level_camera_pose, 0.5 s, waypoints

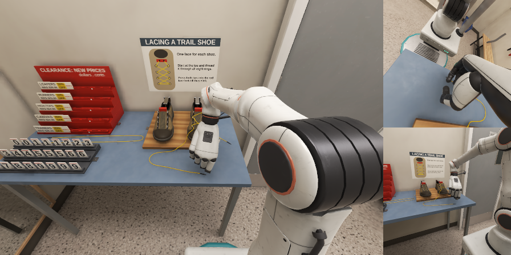R 73 545 435, -1 97 23, -21 22 -95, 4, tips 25 48 155, 25 85 157, 9 62 105, -14 57 94, -30 56 85. Base. Camera 587, 0 63 78, 100 0 0
R518636359499597523479522405004t500500500i500500500m500500500r500500500l500500500 B500500500

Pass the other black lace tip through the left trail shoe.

R507644349498600499473499404003i500499500m500500501
